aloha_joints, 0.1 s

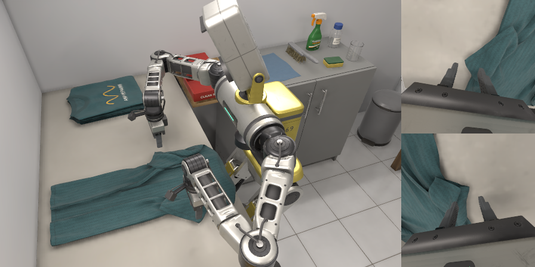R joints 80 56 -81 130 -94 94 74, 333 -189 860, 0 0 -100, 0 -100 0, 47. L joints 79 55 -81 138 -94 95 82, 293 172 861, 0 0 -100, 0 -100 0, 46. Torso joints 327. Base. Camera 472 742 1748, -24 -69 -68, -94 33 -1
[1.379, 0.953, -1.415, 2.404, -1.648, 1.654, 1.437, 0.42, 1.393, 0.977, -1.420, 2.266, -1.647, 1.639, 1.283, 0.43, 0.327, 0.000, 0.000, 0.000]

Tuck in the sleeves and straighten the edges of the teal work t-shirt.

[1.284, 0.959, -1.494, 2.396, -1.801, 1.585, 1.427, 0.42, 1.304, 0.973, -1.477, 2.249, -1.771, 1.565, 1.274, 0.43, 0.329, 0.000, 0.000, 0.000]
